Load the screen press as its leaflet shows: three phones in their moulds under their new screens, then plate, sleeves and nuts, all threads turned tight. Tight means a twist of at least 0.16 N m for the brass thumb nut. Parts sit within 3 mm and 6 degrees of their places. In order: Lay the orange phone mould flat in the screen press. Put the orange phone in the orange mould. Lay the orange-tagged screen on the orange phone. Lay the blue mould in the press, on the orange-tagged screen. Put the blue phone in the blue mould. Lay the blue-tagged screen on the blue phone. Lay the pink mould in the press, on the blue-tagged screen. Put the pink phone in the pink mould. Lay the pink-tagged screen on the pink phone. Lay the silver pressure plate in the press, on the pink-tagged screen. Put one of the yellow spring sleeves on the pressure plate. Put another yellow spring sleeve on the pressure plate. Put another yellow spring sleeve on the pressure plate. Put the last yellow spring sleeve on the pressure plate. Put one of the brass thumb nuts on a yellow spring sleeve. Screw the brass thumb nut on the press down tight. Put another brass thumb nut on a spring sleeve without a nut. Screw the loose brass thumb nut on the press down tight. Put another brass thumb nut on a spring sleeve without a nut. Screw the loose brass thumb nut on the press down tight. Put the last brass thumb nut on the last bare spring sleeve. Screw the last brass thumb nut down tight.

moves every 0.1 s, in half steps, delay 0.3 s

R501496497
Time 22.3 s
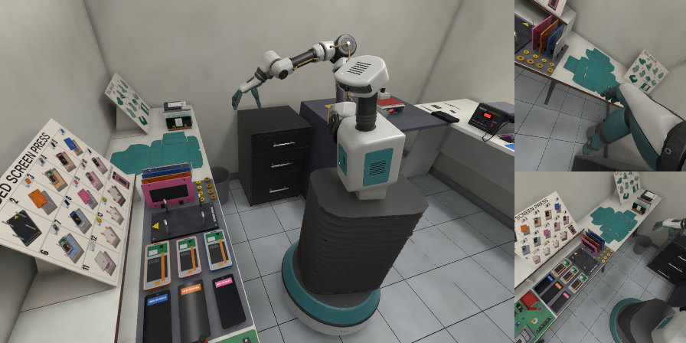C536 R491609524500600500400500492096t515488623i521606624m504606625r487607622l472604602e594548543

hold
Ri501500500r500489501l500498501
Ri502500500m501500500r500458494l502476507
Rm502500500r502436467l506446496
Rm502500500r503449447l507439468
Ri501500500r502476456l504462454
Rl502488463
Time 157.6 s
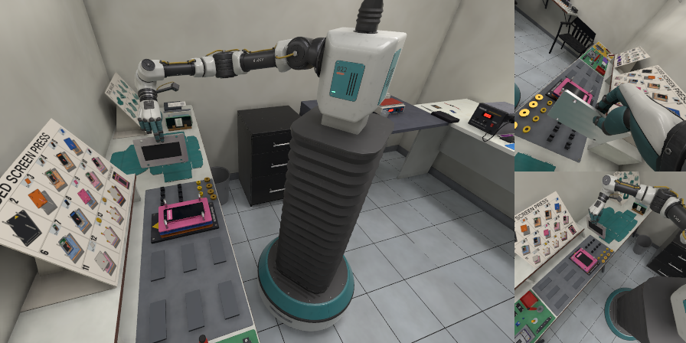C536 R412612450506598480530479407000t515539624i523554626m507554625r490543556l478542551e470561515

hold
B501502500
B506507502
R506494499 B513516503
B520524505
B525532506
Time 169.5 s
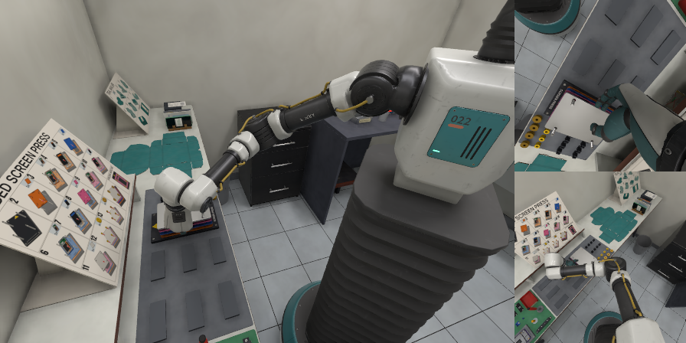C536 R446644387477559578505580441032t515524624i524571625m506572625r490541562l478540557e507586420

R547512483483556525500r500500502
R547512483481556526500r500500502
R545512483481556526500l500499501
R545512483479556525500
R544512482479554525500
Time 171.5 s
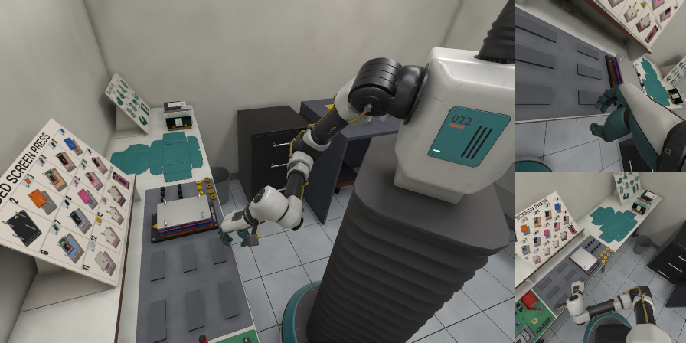C536 R488659370505600505404503529030t515524624i524569625m506570625r490541566l478539560e546607432

R501498497
R501498497500500500500
hold
hold
B499499501
B496497502
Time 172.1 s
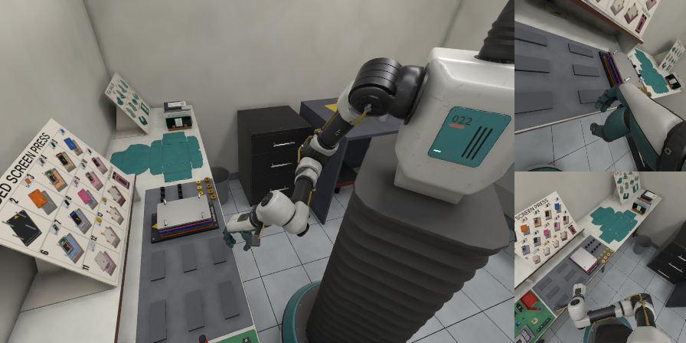C536 R489660369500600500408500539030t515524624i523569625m506570625r490541566l478539560e554611429

B493495503
R501498502 B491492504
B488490505
B486488506
B483486508
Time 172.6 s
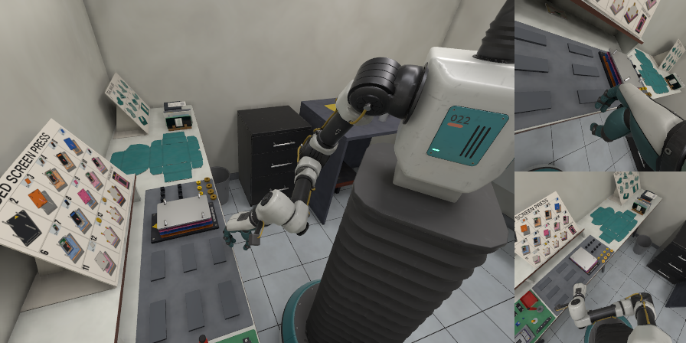C536 R489660371500600500408500538030t515524624i524569625m506570625r490541566l478539560e553611431

B481483509
B478481510
B477480510
B475479511
B473477512
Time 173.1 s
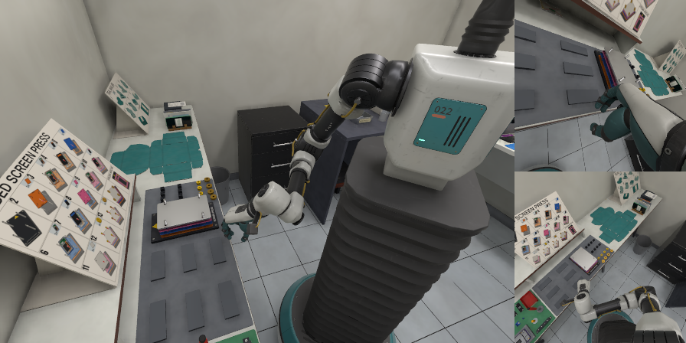C536 R487660379500600500407500536030t515524624i523569625m506570625r490541566l478539560e549611440

B470475514
B469473515
B468472515
B466471515
B465470516
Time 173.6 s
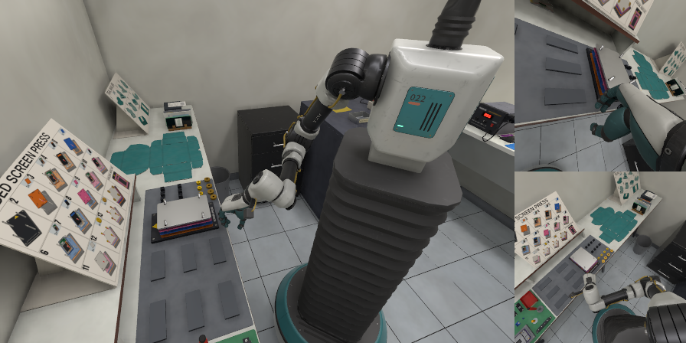C536 R483660392500600500405500531030t515524624i523569625m506570625r490541566l478539560e543611455

B464469516
B464469516
B463468517
B463468517
B462467518
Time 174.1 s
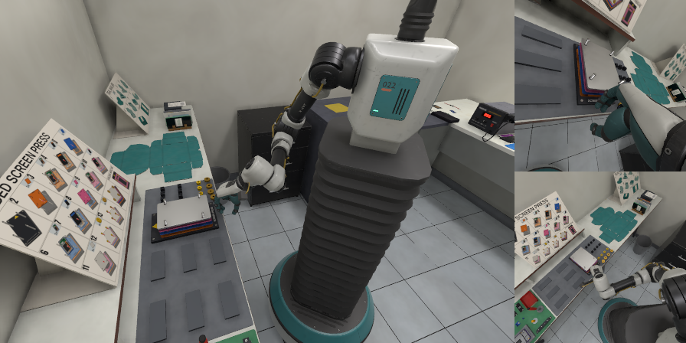C536 R477660408500600500403500526030t515524624i524569625m506570625r490541566l478539560e533611474

B462467518
B462468517
B463469516
B464468517
B465469517
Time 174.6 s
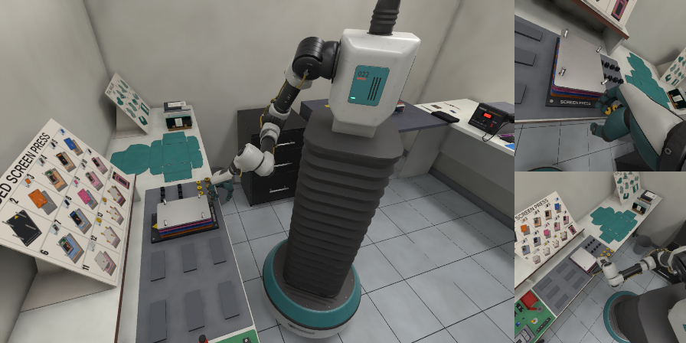C536 R469660425500600500402500520030t515524624i524569625m506570625r490541566l478539560e521611495

B465470516
B466471515
B467472515
B469473514
B471475513
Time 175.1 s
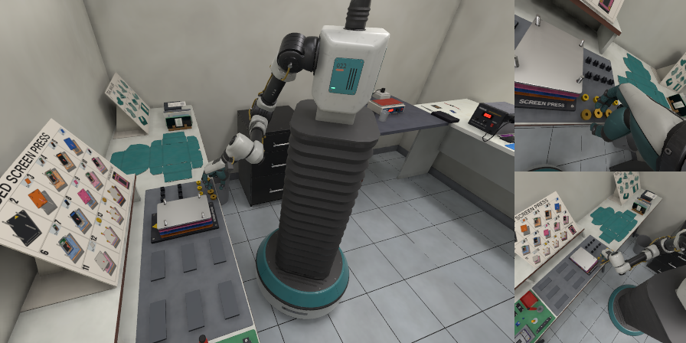C536 R460660441500600500401500514030t515524624i524569625m506570625r490541566l478539560e508611514

B472476513
B474478512
B476480511
B479482510
B481484509
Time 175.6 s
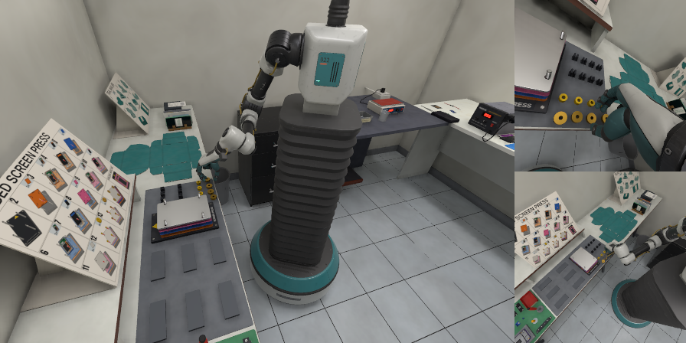C536 R453660454500600500400500509030t515524624i523569625m506570625r490541566l478539560e497611529

B483486508
B485488506
B488490505
B491492504
B494494503
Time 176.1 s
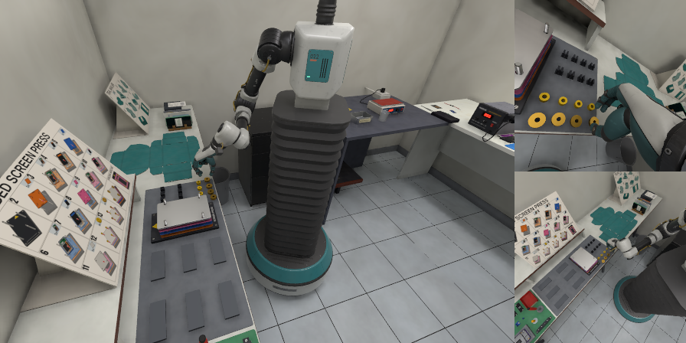C536 R447660462500600500400500505030t515524624i523569625m506570625r490541566l478539560e488611540

B496496502
hold
hold
hold
R489508490
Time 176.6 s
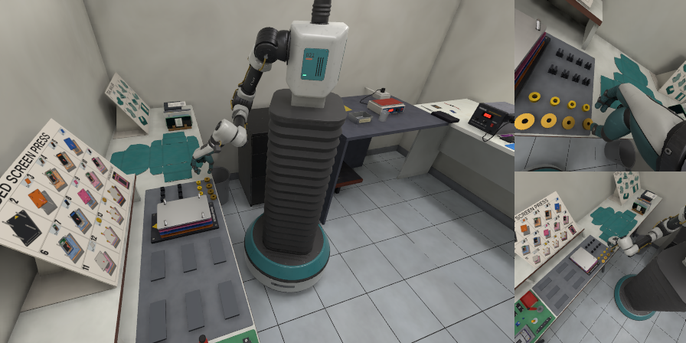C536 R445660466500600500400500504030t515524624i523569625m506570625r490541566l478539560e485611544

R474522481
R468532478
R473536479
R485534487
R497528493
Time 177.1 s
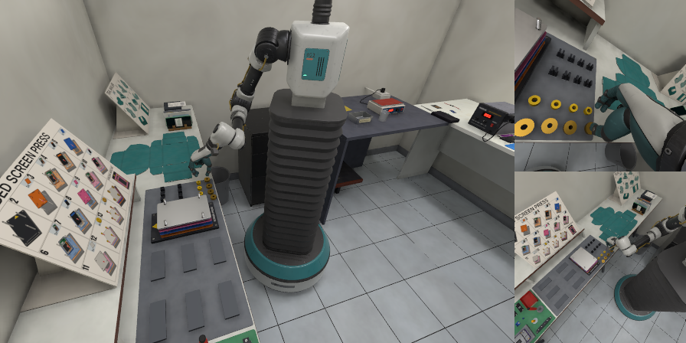C536 R442663463500600500400500504030t515524624i523569625m506570625r490541566l478539560e483611542

R503522497
R504518498
R502510499
hold
hold
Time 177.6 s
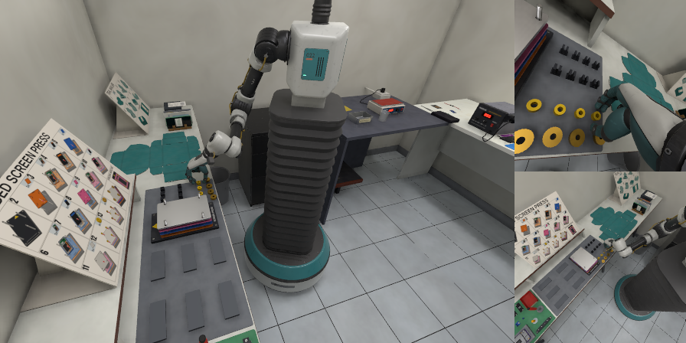C536 R439671461500600500400500504030t515524624i523569625m506570625r490541566l478539560e484614538

Rt501512500i500488500m500489500
hold
Rt501508500i500494500m500495500
Rt501509498i500497499m500497499r500500499l501500499
Rt501513496i499495498m500496498r500500497l501500497
